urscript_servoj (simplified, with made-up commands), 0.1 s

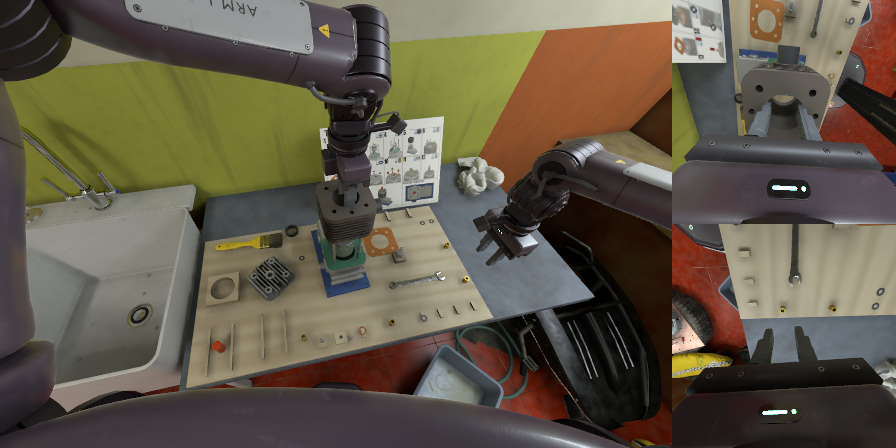R joints 96 62 -109 93 -75 2 13, 481 -361 942, 0 0 -100, 95 31 0, 30. L joints 130 5 -123 89 -62 40 -79, 496 0 1118, 0 0 -100, -95 -31 0, 36. Torso joints 791. Base. Head 3 52. Camera 133 1 1495, 61 3 -79, 5 -100 0
right: servoj([1.6682, 1.0830, -1.9089, 1.6304, -1.3147, 0.0322, 0.2310])
right: rq_move(185)
left: servoj([2.2694, 0.0813, -2.1426, 1.5548, -1.0783, 0.6937, -1.3829])
left: rq_move(171)
set_torso([0.791])
set_base([0.000, 0.000, 0.0000])
set_head([0.0524, 0.9079])

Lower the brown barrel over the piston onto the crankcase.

right: servoj([1.6682, 1.0848, -1.9089, 1.6330, -1.3142, 0.0311, 0.2319])
left: servoj([2.2658, 0.0854, -2.1417, 1.5609, -1.0766, 0.6869, -1.3800])
left: rq_move(138)
set_base([0.000, 0.000, 0.0001])
set_head([0.0508, 0.9076])
